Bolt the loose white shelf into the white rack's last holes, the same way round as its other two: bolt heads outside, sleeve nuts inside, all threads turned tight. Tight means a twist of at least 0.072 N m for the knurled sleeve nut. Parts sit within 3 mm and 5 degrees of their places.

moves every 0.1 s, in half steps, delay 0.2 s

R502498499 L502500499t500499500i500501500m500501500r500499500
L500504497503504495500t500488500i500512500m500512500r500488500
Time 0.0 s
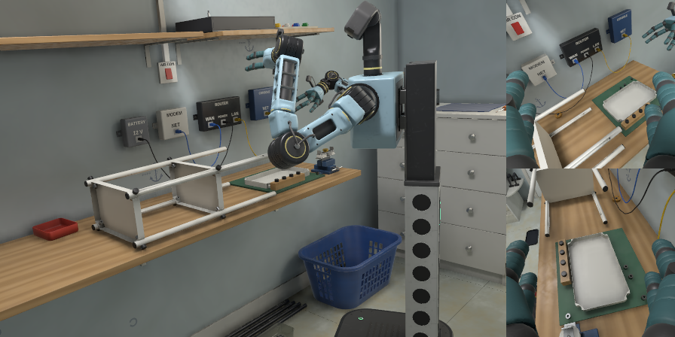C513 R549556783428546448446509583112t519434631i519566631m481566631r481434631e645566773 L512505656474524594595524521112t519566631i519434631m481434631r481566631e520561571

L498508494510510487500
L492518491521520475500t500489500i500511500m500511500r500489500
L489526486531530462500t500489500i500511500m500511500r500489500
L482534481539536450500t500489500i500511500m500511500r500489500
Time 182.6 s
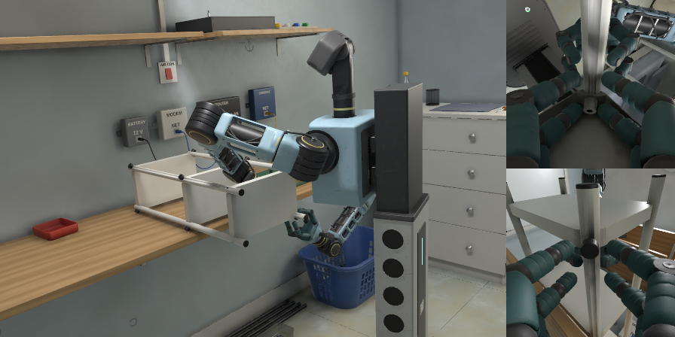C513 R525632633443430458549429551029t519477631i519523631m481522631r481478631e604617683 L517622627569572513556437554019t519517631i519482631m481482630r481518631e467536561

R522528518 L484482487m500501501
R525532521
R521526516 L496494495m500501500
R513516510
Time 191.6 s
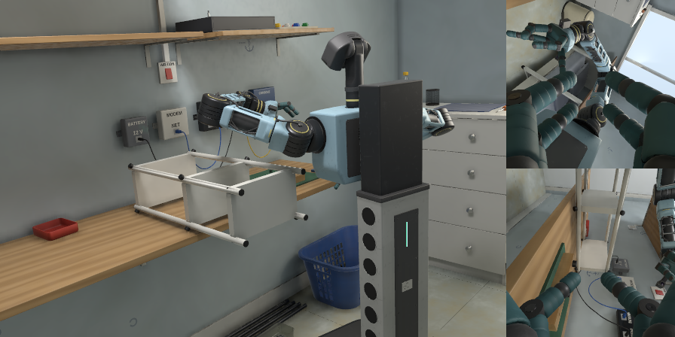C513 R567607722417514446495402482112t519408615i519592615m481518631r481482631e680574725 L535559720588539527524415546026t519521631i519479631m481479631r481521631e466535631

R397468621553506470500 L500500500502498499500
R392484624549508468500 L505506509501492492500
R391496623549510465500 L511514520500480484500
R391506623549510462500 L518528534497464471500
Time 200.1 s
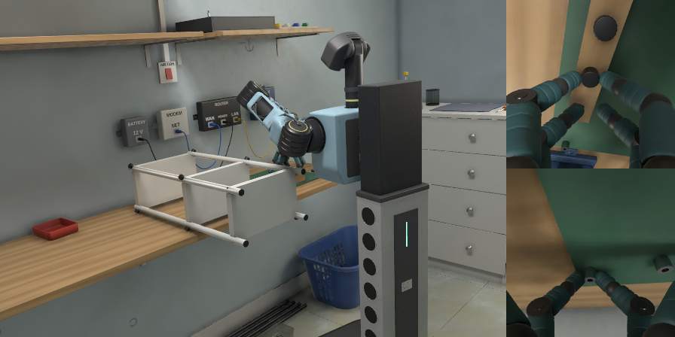C513 R525627800477593530421500438112t519408615i519592615m481512632r481487633e601568741 L533618739504600507415500553013t519515631i519485631m481489629r481511629e498531673

Lt500486494
hold
hold
Li500519492
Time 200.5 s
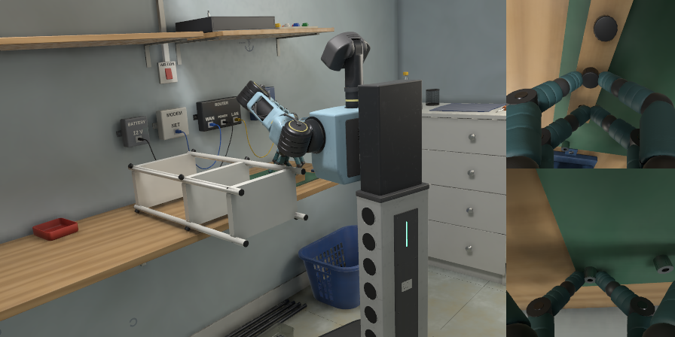C513 R525627800477593530421500438112t519408615i519592615m481511632r481487633e601568741 L533618739504600507415500553012t519513630i519485631m481494627r481506627e498531673

hold
hold
R500494497 L502494499
R500486497 L502486499
R500474497 L502474499
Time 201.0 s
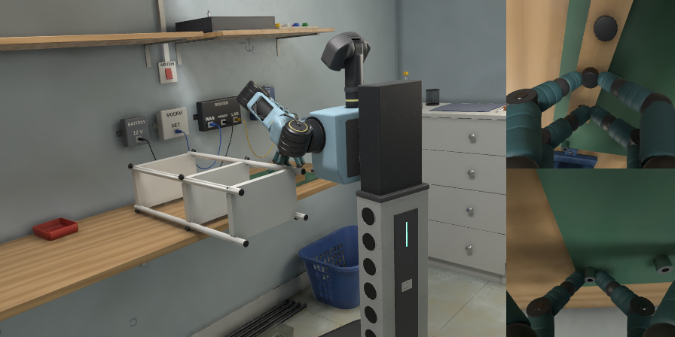C513 R525627800477593530421500438112t519408615i519592615m481511632r481487633e601568741 L533618739504600507415500553012t519513630i519485631m481494627r481506627e498531673

R502462496 L500460497
R503450497 L500446497
R504438499502500499500 L500434497
R515430511507498496500 L498432504505492491500e488480479
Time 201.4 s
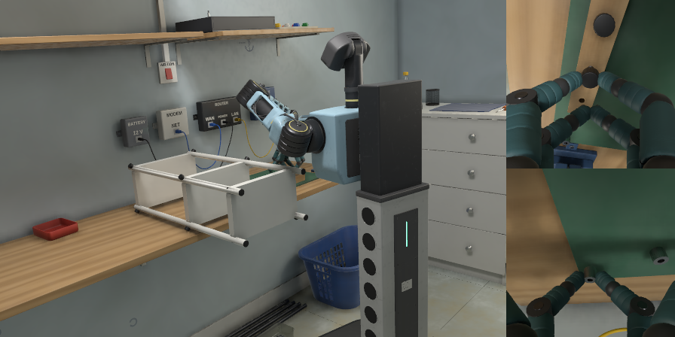C513 R525621800477593530421500438112t519408615i519592615m481511632r481487633e602566742 L534612739504600507415500553012t519513630i519485631m481494627r481506627e497529672

R529424526519494492500 L496432508510482481500e474482472
R555430551536488484500 L493444516518468465500e457492463
R574438571549482475500e554464518 L491456520523458455500
R582448581557476469500e555464517 L485464523527450447500
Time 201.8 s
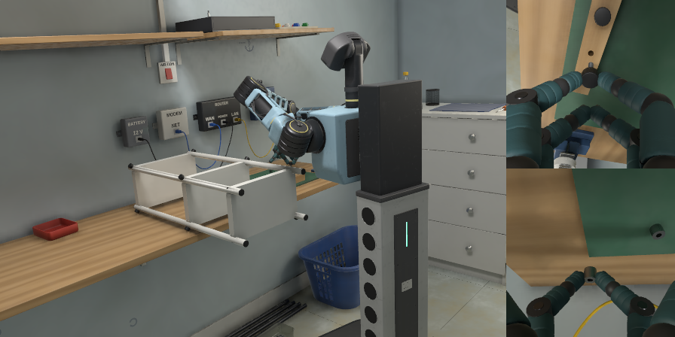C513 R528612804479591536423508436112t519408615i519592615m481511632r481487633e605561743 L533603740511599512412505546012t519513630i519485631m481494627r481506627e494526667

R579454580560472463500 L479464522530448445500
R570456569559468459500 L470460520530446442500
R558460558557466459500 L460456517530446442500
R544464544548470464500 L452450514528444443500
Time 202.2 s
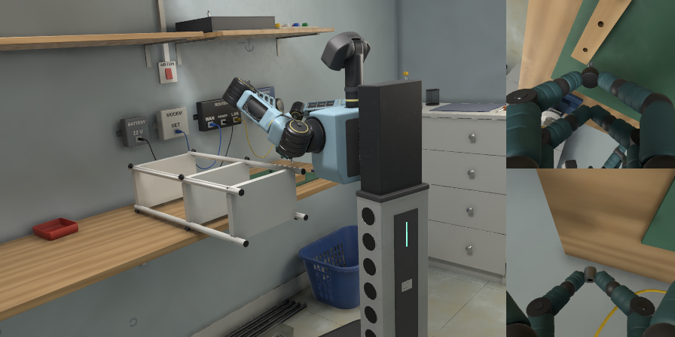C513 R542603818489577563440545434112t519408615i519592615m481511632r481487633e614555746 L531596745535587535407529521012t519513630i519485631m481494627r481506627e484527659

R533474530537476470500 L445448509528444443500e431538422
R520482518525484480500 L434444502527444444500e436538415
L424444495528446443500e441540409
L412442487527446442500
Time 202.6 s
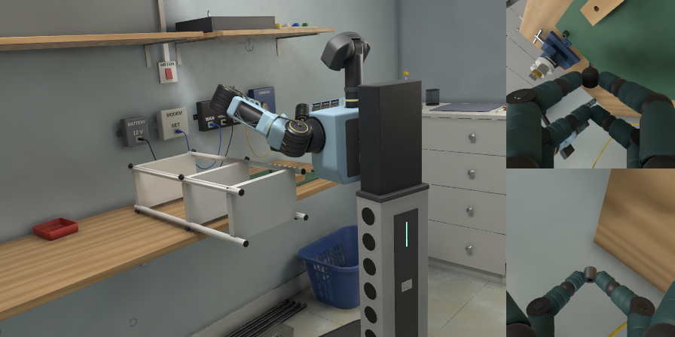C513 R547599823491565576457566438112t519408615i519592615m481511632r481487633e619553747 L522588747545568558416555500012t519513630i519485631m481494627r481506627e473532647

L403442479528446443500
L396440471528446443500
L393440464530446442500
L386444449531448443500
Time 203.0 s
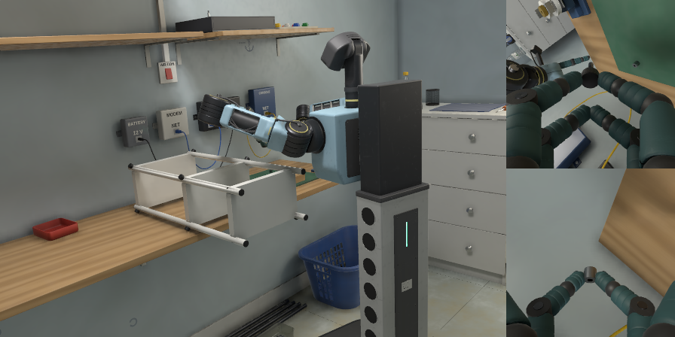C513 R547599824491564576458567439112t519408615i519592615m481511632r481487633e619553747 L509580746543547577435576489012t519513630i519485631m481494627r481506627e465538631

L378450437533448442500
L371452425534448444500
L372456419532450445500
L388460426529456453500
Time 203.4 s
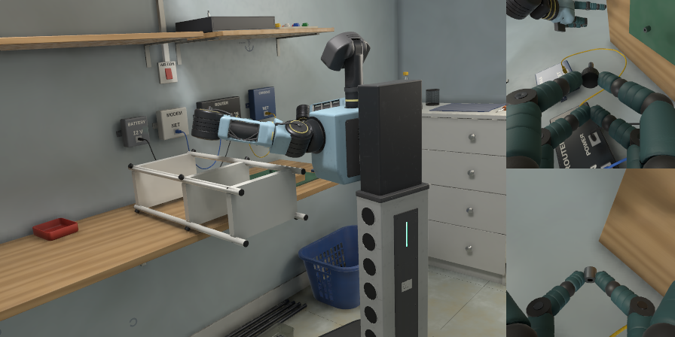C513 R547599824491564576458567439112t519408615i519592615m481511632r481487633e619553747 L487570737527519594469595490012t519513630i519485631m481494627r481506627e461548612

L409468440524464463500
L444478460517476476500
hold
hold
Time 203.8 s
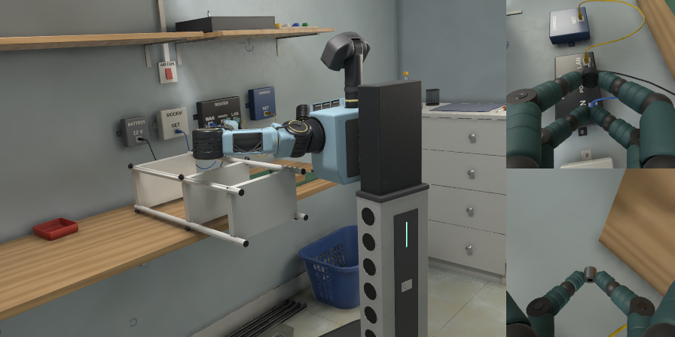C513 R547599823491564577458567439112t519408615i519592615m481511632r481487633e619553747 L473565728511503599490599498012t519513630i519485631m481494627r481506627e463558597

hold
hold
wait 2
L504496499
R503498500 L506496501t500488496i500520491
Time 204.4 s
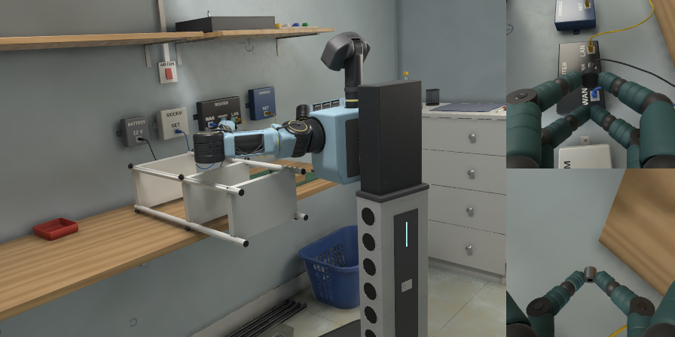C513 R547599823491564576458567439112t519408615i519592615m481511632r481487633e619553747 L472565727510502599491600499012t519513630i519485631m481494627r481506627e463559596

hold
hold
hold
hold
B496502500
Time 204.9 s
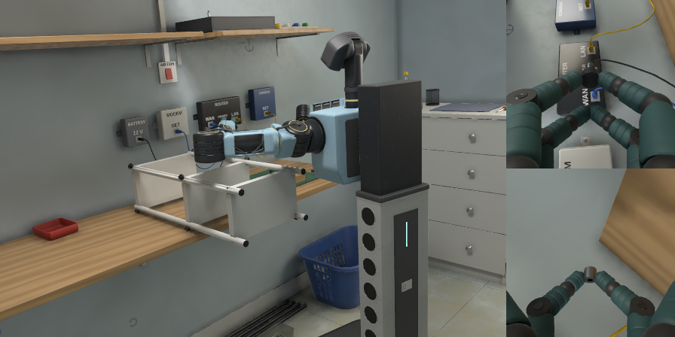C513 R547599824491564576458567439112t519408615i519592615m481511632r481487633e619553747 L472565728510502599491600499012t519513631i519485631m481494627r481506627e463558596

B485506499
B470513499
B457519498
B450522498
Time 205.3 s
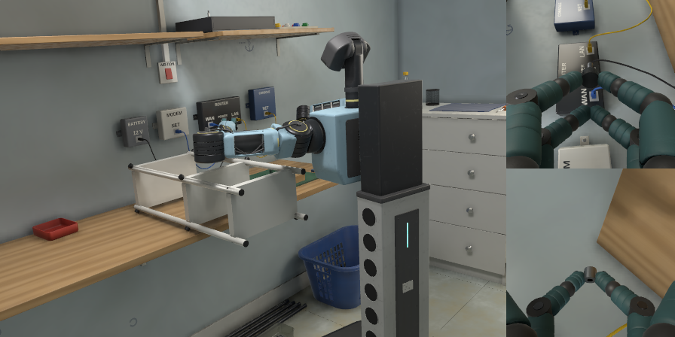C513 R548600817491564576458567439112t519408615i519592615m481511632r481487633e621553741 L473565721510502599491600498012t519513631i519485631m481494627r481506627e464558590

B451521498
R501502502 B459518499
B472512499
B488506499
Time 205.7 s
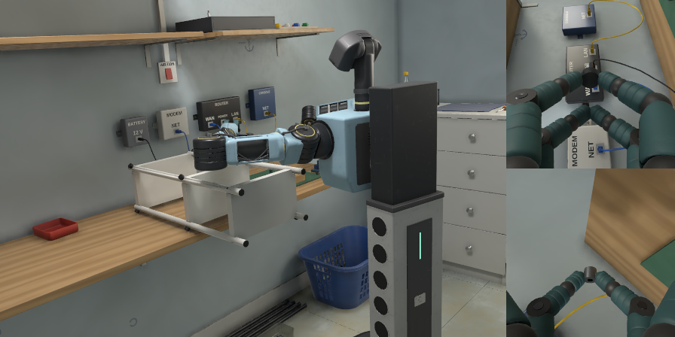C513 R552598794492563577458568440112t519408615i519592615m481511632r481487633e623553719 L477564699511502599491600499012t519513631i519485631m481494627r481506627e466558570

B497506499
B499513500
B495523500
B491533499
